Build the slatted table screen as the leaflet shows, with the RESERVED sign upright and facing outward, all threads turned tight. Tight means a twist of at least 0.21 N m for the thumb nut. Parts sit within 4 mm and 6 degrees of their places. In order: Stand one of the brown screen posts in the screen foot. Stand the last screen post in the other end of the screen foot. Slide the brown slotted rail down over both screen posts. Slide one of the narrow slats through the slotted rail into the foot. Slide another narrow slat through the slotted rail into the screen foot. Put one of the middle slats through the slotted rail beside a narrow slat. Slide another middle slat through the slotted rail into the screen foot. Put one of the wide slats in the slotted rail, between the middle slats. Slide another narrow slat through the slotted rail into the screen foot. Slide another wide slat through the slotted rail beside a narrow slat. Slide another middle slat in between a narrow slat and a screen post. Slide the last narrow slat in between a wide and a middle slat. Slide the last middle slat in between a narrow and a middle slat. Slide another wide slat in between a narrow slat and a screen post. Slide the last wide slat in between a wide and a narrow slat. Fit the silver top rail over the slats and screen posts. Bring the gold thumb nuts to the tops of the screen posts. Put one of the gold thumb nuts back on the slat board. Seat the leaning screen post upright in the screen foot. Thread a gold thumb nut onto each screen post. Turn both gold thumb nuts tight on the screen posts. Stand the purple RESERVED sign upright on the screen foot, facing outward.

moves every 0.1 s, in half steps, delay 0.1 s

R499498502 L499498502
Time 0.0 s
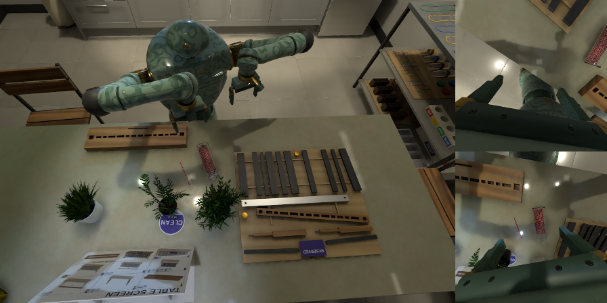C562 R461694382500600500590500543110e390650375 L514705431500600500409500458110e575658470

R499494502 L499496502
R497486503e499488504 L500486503e494480510
R499474504498500499500e498476509 L499472504498500499500e490462518
R498460506e498464514 L498460506e488450521
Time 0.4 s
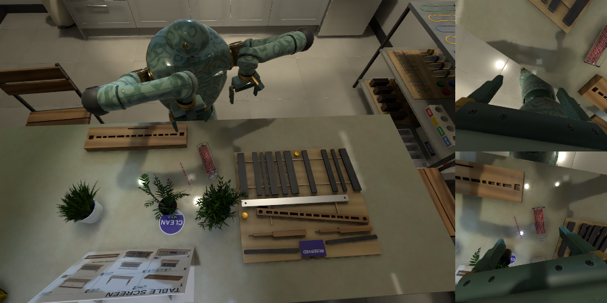C562 R461692382500600500590500543110e390649376 L514703431500600500409500458110e574657471

R499450504e499458517 L497452503e486448520
R499450502e500456518 L499450502e486448520
R499456502e500458516 L499456502e489454517
R499458502e500458516 L499458502e490456515
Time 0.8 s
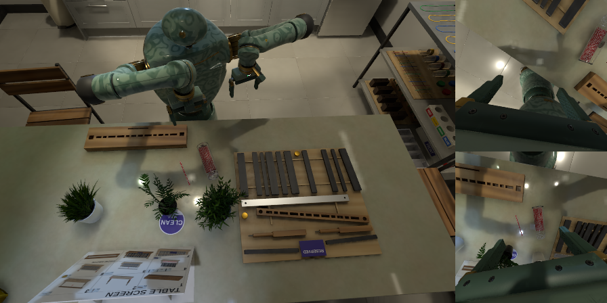C562 R461681383500600500590500543110e389641379 L514693431500600500410500457110e571646476

R499460502e498460514 L499462502e491458514
R499464502e500462513 L502464501e492460512
R500462500e498458514 L500462500e491456514
R502458501e500456516 L499458502e490454512
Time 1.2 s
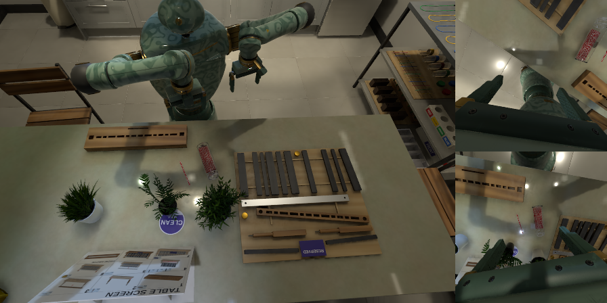C562 R461673383500600500590500543110e389632383 L514685431500600500409500458110e569636479

R500454503e500456516 L499456502e488452514
R499460502e498458514 L502460501e490456512
R498460499e498458514 L500460500e491456511
R500460500e501458514 L500460500e491456511
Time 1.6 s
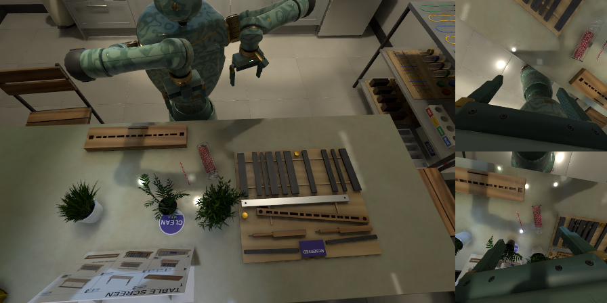C562 R461664383500600500590500543110e389623386 L514676431500600500409500458110e567626481

R500458500e501458514 L500458500e491456511
R500460500e501458514 L500460500e492456509
R500460500e502458513 L500460500e491456508
R500460500e502458513 L500460500e491454508
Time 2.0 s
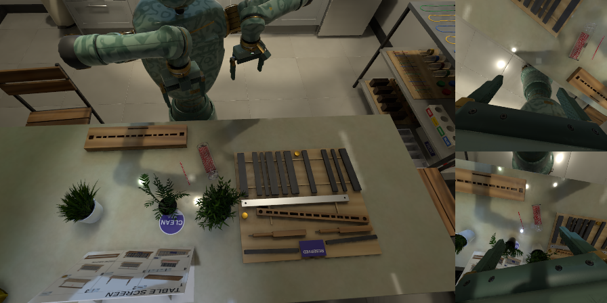C562 R461656383500600500590500543110e389614389 L514668431500600499410500457110e565617483

R501462498e501458511 L500460500e491454508
R501468498500500500500e501462508 L500468500500500500500e492458506
R500480500e500474506 L500482500e495470503
R500494497 L501492498502500501500e496486502
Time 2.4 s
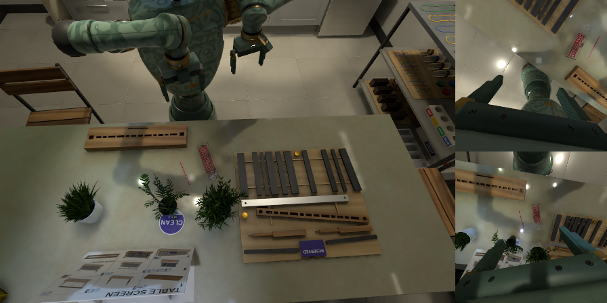C562 R461648383500600500590500543110e390605391 L514660431500600500409500458110e563607485

L501498498
L500498500
R500494503500500500500
R499496504
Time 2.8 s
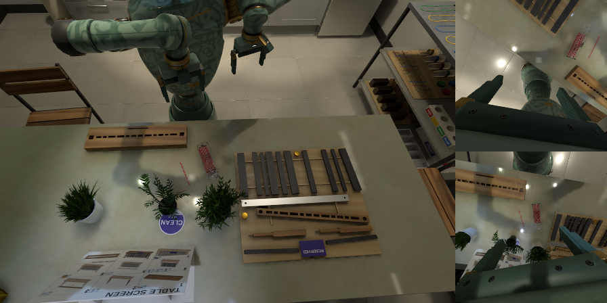C562 R461648382500600500590500543110e390604391 L514660430499600500409499458110e563606485

hold
R500500500501500498500
R502498504503500497500
R505498510504498495500e496496502
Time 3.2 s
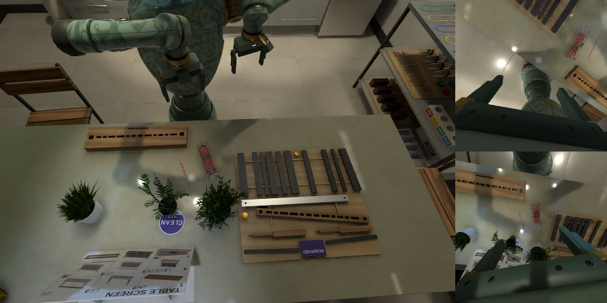C562 R461648382500600501590499543110e390604391 L514660431499600500409499458110e563606485

R508500512505496491500e493496502
R513500516509496486500e489498501
R516498519511496483500e486500501
R520494522514498480500e486500501
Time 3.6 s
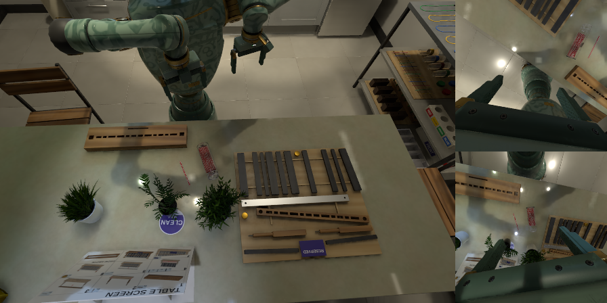C562 R464649385508600506589490545110e388604392 L514660431499600500409499458110e563606485

R525492529518498476500e482502500
R530488533520500473500e479502500
R533482536524502468500e476502501
R537474537527504465500e475502502
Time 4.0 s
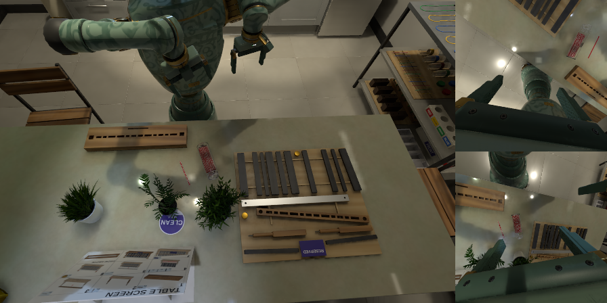C562 R469647391525595519585469543110e385604392 L514660431499600500409499458110e563606485

R541464538529508462500e472504502
R543454536532512459500e469504503
R544444532537518456500e467506501
R543430523542524454500e463506503
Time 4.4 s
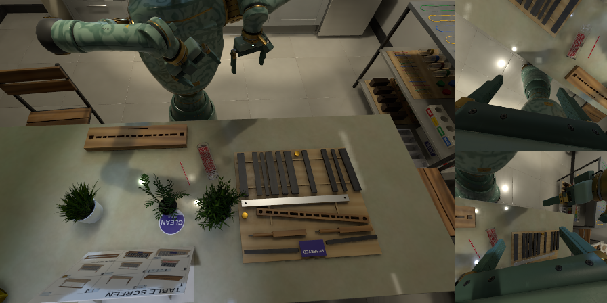C562 R479639399552578535574439526110e380604392 L514660431499600500409499458110e563606485

R541420511544530454500e463508503
R538412495547536453500e465508504
R532408477552542455500e461510506
R522408456555548457500e462512505
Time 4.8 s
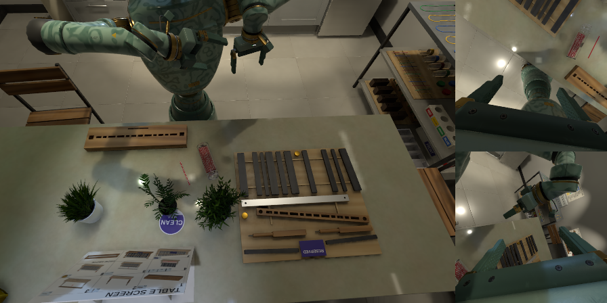C562 R487622399581543539551415486110e372605393 L514660431499600500409499458110e563606485

R510412432558554460500e461512506
R496424412561558465500e462512507
R481444395564560471500e462514507
R467466381566564475500e462516507
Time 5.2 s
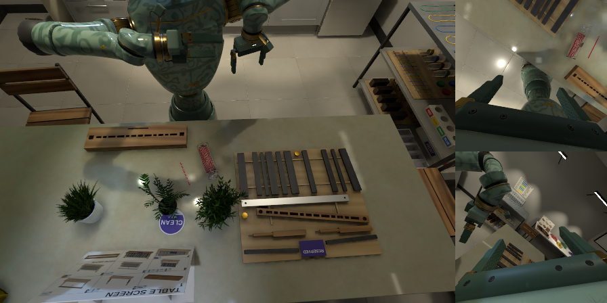C562 R489605384599507512513423437110e365607395 L514660431499600500409499458110e563606485

R452494378565566482500
R439524377569566490500e467516508
R425550387569564496500e465516510
R414578401571564503500e465518510
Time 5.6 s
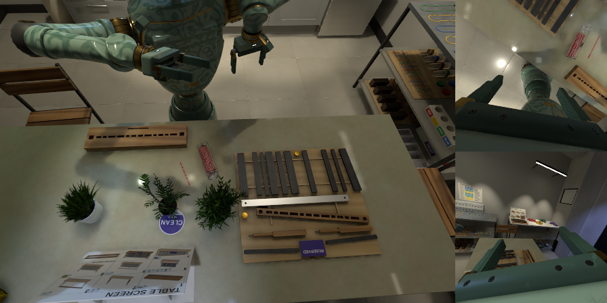C562 R478606358594501466469462413110e357610397 L514660431499600500409499458110e563606485

R404598421569562508500e467518511
R399614443566558514500e470518511
R394624468566554521500e470518511
R393626493565546526500e473518511
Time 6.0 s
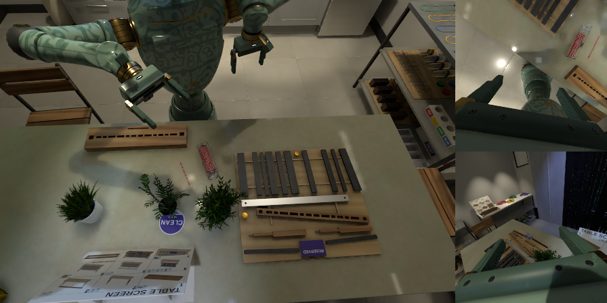C562 R460625344574527439437497423110e349614399 L514660431499600500409499458110e563606485

R392626519562540529500e470518514
R395618540559534532500e474518512
R403608556557526535500e478518510
R409594567552520534500e481516510
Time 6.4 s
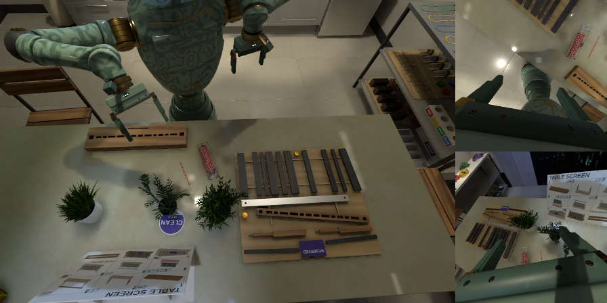C562 R435653348543570443414512450110e343619402 L514660431499600500409499458110e563606485

R417580574549514531500e480516512
R424564577545508530500e482518509
R431552575541504529500
R439540569538500527500
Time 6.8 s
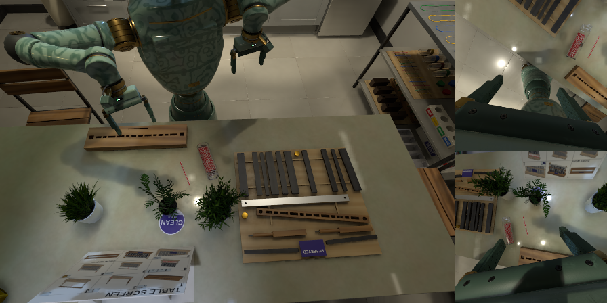C562 R417669364521593468408507461110e338624404 L514660431499600500409499458110e563606485

R447530563533498523500
R455522556529496519500
R461516549523494517500
R469512539520494514500e494512500
